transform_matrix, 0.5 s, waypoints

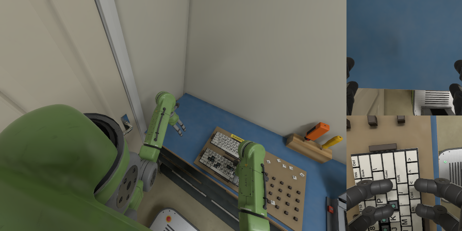R 467 -118 51, -1 -22 -98, -100 8 -1, 24, tips 18 -20 131, 18 20 131, -18 21 131, -18 -22 131. L 488 333 134, 21 0 -98, 0 -100 0, 126, tips 18 74 147, 18 -74 147, -18 -74 147, -18 74 147. Base. Camera 97 47 791, 53 38 -75, 58 -81 0
right matrix: -0.078 -0.997 -0.012 0.467 -0.972 0.079 -0.220 -0.118 0.221 -0.006 -0.975 0.051; gripper: 0.024; thumb: 0.018 -0.020 0.131; index: 0.018 0.020 0.131; middle: -0.018 0.021 0.131; ring: -0.018 -0.022 0.131
left matrix: 0.978 0.000 0.206 0.488 0.001 -1.000 -0.001 0.333 0.206 0.001 -0.978 0.134; gripper: 0.126; thumb: 0.018 0.074 0.147; index: 0.018 -0.074 0.147; middle: -0.018 -0.074 0.147; ring: -0.018 0.074 0.147
base: 0.000 0.000 0.000

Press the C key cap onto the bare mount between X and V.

right matrix: 0.006 -1.000 0.001 0.468 -0.974 -0.006 -0.226 -0.288 0.226 0.000 -0.974 0.043; gripper: 0.025; thumb: 0.018 -0.021 0.131; index: 0.018 0.020 0.130; ring: -0.018 -0.021 0.131
left matrix: 0.978 0.001 0.206 0.489 0.001 -1.000 0.000 0.332 0.206 0.000 -0.978 0.134
